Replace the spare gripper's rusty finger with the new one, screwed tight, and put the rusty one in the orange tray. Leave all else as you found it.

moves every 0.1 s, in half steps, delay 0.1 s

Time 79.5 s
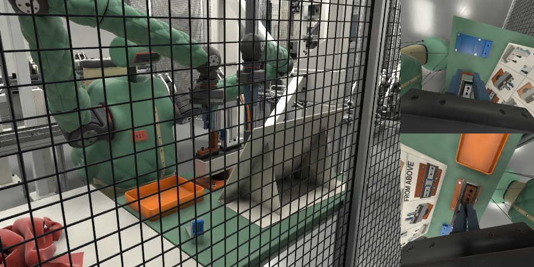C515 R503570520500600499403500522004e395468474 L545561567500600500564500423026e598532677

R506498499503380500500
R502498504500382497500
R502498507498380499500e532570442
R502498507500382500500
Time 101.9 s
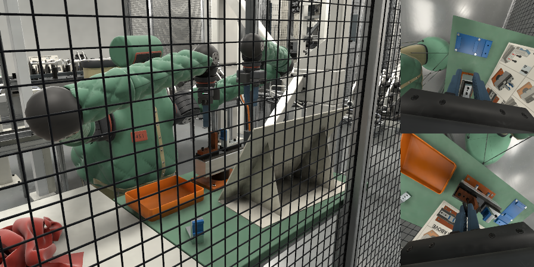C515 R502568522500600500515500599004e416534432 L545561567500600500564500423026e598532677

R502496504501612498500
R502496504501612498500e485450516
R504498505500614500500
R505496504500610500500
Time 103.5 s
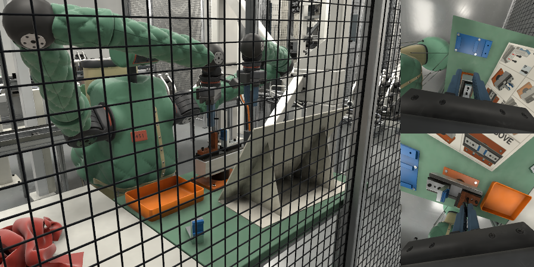C515 R505568520500600501462501408004e400487455 L545561567500600500564500423026e598532677

R491496495500618500500e485436562
R491496495500618500500e489438567
R490498497500618500500e493436575
R490496500500612500500e496444570
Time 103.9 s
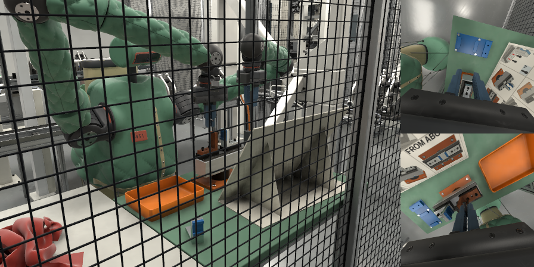C515 R504568519500600501404500471004e395472469 L545561567500600500564500423026e598532677

R492496501500596500500e502478530
R492498501500570500500e508504496
R493500499500548500500
R494498501500532500500
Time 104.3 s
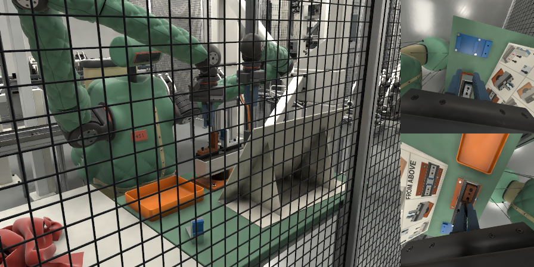C515 R503568519501600500406500535004e393465478 L545561567500600500564500423026e598532677

R496502502500516500500
R498508503500506500500
hold
hold
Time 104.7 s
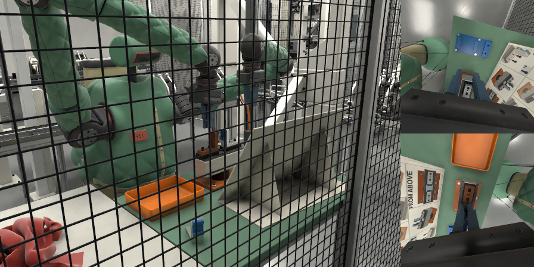C515 R503569520500600500411500545004e393463480 L545561567500600500564500423026e598532677

hold
hold
R500498497500450500500
R504496498500400500500
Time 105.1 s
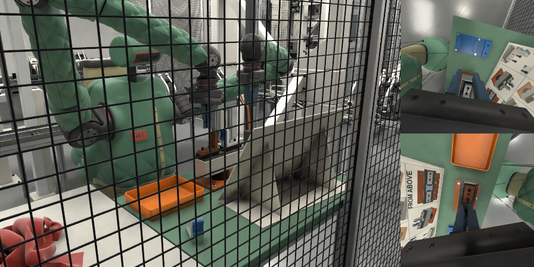C515 R503569520500600500409500541004e393463480 L545561567500600500564500423026e599532677

R504496498500384500500
R504498501501384498500e527574422
R503498502501382498500
R502498507498382499500e532570439
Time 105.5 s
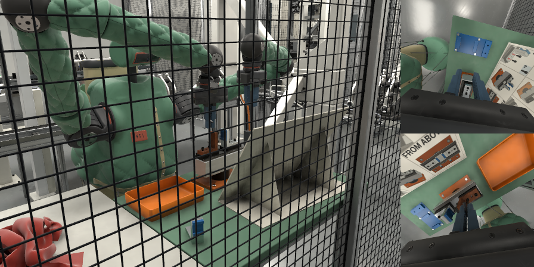C515 R504569519500600501410500457004e397477463 L545561566500600500564500423026e599532676

R501498508498380499500
R501498508500382500500e533570447
R499498507502384501500
R498500509502382501500e533570454
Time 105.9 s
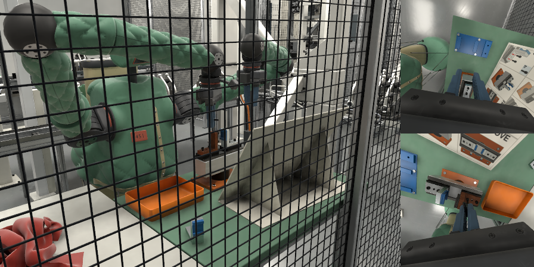C515 R506569521500600500477500403004e402491452 L545561567500600500564500423026e598532677

R495500509500382500500e531566460
R494500508500382500500e529566462
R492498507500382500500e528568464
R489498507500382500500e528568466
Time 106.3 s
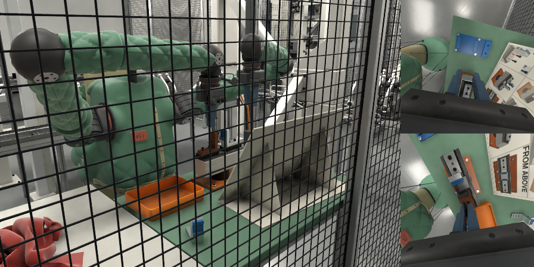C515 R505569522500600499561499421004e408505443 L545561567500600500564500423026e598532677

R491500505500380500500e526568470
R490500503502382501500e525568471
R489500501502380501500e524570473
R489498501500382500500e524568476
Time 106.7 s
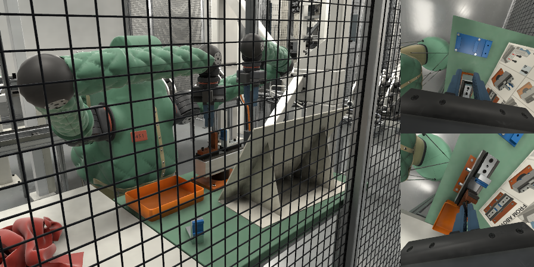C515 R504569523501600500600499499004e412518437 L545561567500600500564500423026e598532677

R490498500500386500500e523566480
R492500497502390501500e522564482
R492500497502388501500e521564483
R492498497500386500500e522566484
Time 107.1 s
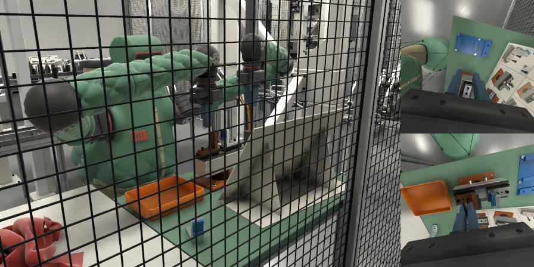C515 R502569522501600500566499575004e416530433 L545561567500600500564500423026e598532677

R494498495500388500500e523566487
R495498494500392500500e523562490
R495496496500434500500e507520498
R496492502500494500500e485464506
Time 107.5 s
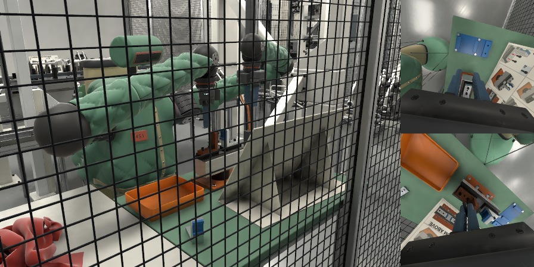C515 R502569521501600501492500600004e420543430 L545561567500600500564500423026e598532677

R498490506499550502500e480442510
R498490509499590502500e483440512
R498496509500606500500e483448512
R501498506501612498500e482450514
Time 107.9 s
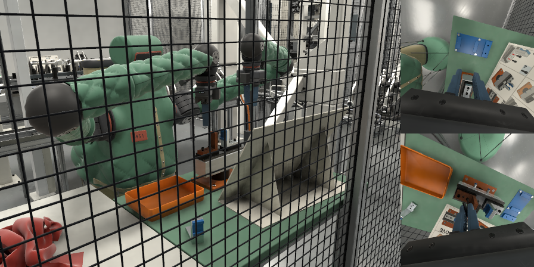C515 R502568522500600500534500594004e416532432 L545561567500600500564500423026e598532677

R502498504501614498500
R502496504501612498500e485450519
R503496502501610498500
R506496502500602500500
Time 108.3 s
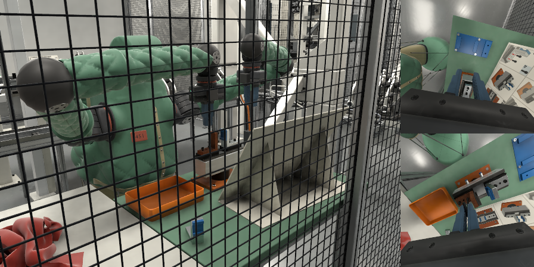C515 R503568523500600500594500535004e412520436 L545561567500600500564500423026e598532677

R504498501500596500500e499476512
R504498498501604498500
R502496497501612498500e486454522
R502496497500616500500
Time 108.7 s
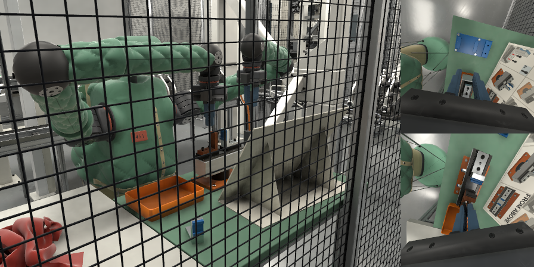C515 R505568523500600500591500459004e410511440 L545561567500600500564500423026e598532677

R501496496500616500500e486444532
R502498494500614500500
R499496492501614498500e482444537
R497496490501616498500
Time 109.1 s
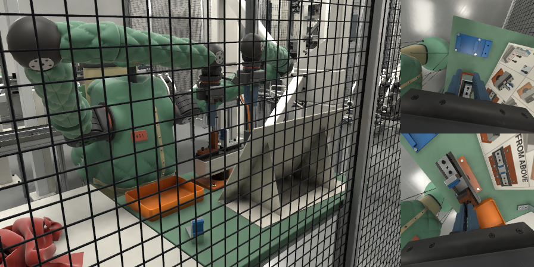C515 R506568522500600500526500404004e405498447 L545561567500600500564500423026e598532677

R496496492500616500500e483442545
R495498494500618500500e486440550
R494496495500616500500e487440553
R491496495500616500500e488438559
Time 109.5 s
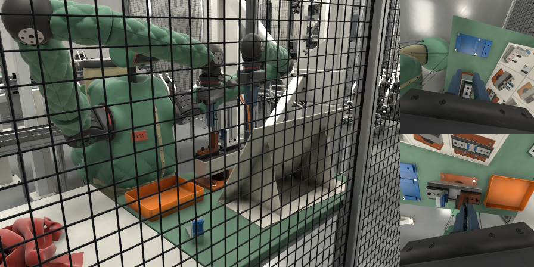C515 R505568520500600501442501419004e399484457 L545561567500600500564500423026e598532677

R491496495500616500500e488440564
R491496498500616500500e492440569
R490498500500614500500e495444569
R490496500500592500500e501468541
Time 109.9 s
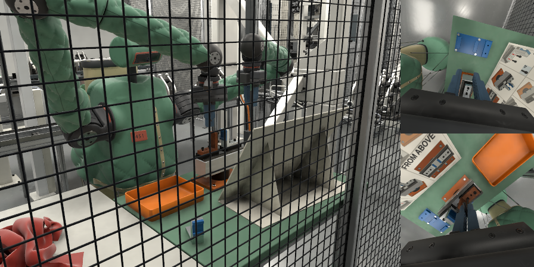C515 R504568519501600501400501493004e394470472 L545561567500600500564500423026e598532677

R492498501500572500500e506498502
R494498501500548500500e511508493
R496500499500534500500
R496502502500516500500
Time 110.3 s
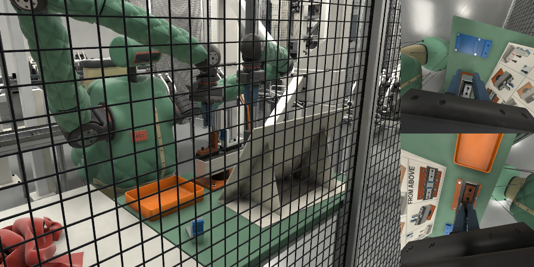C515 R503568519501600500409500541004e393466477 L545561566500600500564500423026e599532676

R496506502
R497506500500500500500
hold
hold
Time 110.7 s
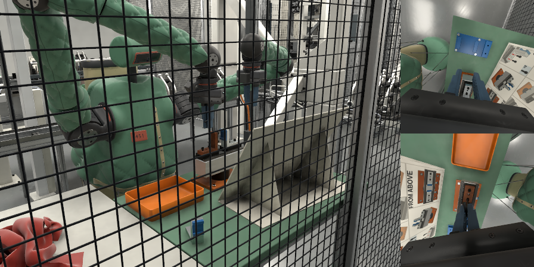C515 R503569520500600500411500545004e393465478 L545561567500600500564500423026e598532677

hold
R500498500498454499500
R501496498498408499500
R503496500500392500500
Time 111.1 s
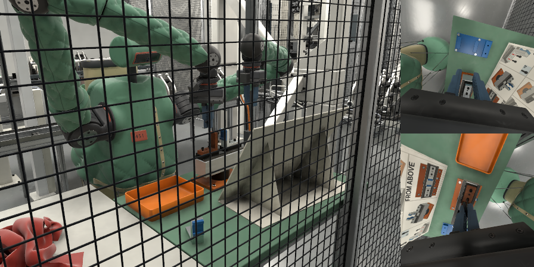C515 R503569520501600499403501523004e394467475 L545561567500600500564500423026e598532677

R504498501502390501500e529570426
R503498502500390500500
R504498505500392500500
R502498507500390500500e533566444
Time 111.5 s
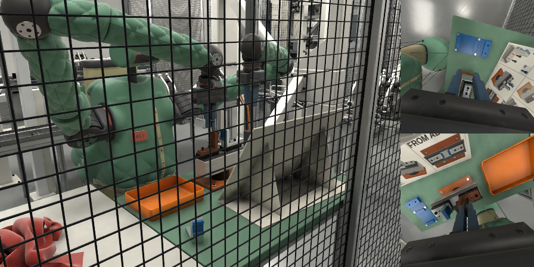C515 R505569520500600500417500444004e398481460 L545561567500600500564500423026e598532677

R501498508500392500500
R498498506501390498500e530564455
R498498506500402500500
R498492503500448500500
